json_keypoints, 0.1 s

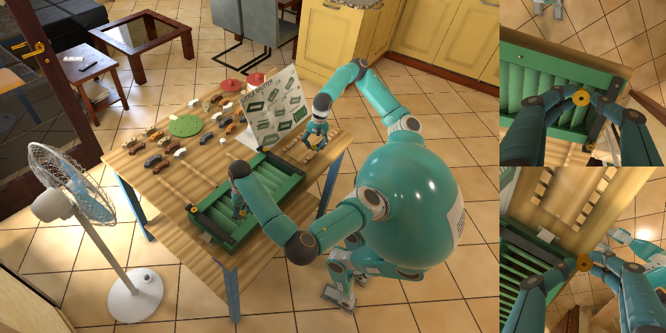R 390 -13 161, 0 -1 -100, -86 -52 0, 17, tips 0 -17 145, 12 17 146, -12 16 146. L 447 434 143, -1 -1 -100, -14 99 0, 17, tips 0 17 145, 12 -16 146, -12 -18 146. Base. Camera 45 954 1122, 39 -55 -74, -82 -58 0
{"right": {"points": [389.5, -12.5, 281.0, 405.4, -3.7, 161.0, 373.9, -22.7, 161.1], "thumb": [0.0, -17.1, 145.2], "index": [11.5, 17.1, 145.9], "middle": [-11.5, 16.5, 145.9]}, "left": {"points": [448.9, 435.0, 262.7, 444.7, 452.7, 142.6, 449.9, 415.7, 142.8], "thumb": [0.0, 17.5, 145.1], "index": [11.5, -16.2, 146.0], "middle": [-11.5, -17.8, 146.0]}, "base": [0.0, 0.0, 0.000]}

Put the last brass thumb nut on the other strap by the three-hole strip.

{"right": {"points": [380.9, 31.0, 252.4, 388.9, 39.2, 132.5, 373.4, 23.8, 132.4], "thumb": [0.0, -10.1, 142.9], "index": [11.5, 12.7, 144.5], "middle": [-11.5, 9.1, 143.5]}, "left": {"points": [452.5, 483.5, 243.0, 447.5, 493.2, 123.0, 456.6, 472.8, 123.1], "thumb": [0.0, 7.4, 141.1], "index": [11.5, -8.1, 143.0], "middle": [-11.5, -9.2, 143.1]}, "base": [0.1, 0.1, 0.000]}
